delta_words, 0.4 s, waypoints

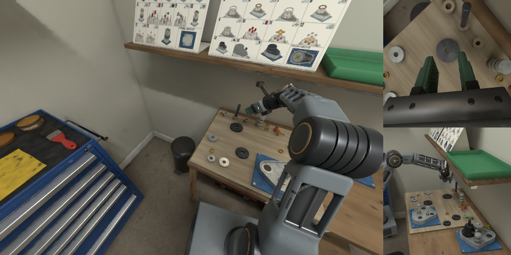R 319 428 543, -33 79 51, 84 0 54, 33. Base. Camera 1408, 0 72 69, 100 0 0

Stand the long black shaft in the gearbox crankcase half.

R left 25 down 21 away 120 tipnear 2 tipright 1 B500500500
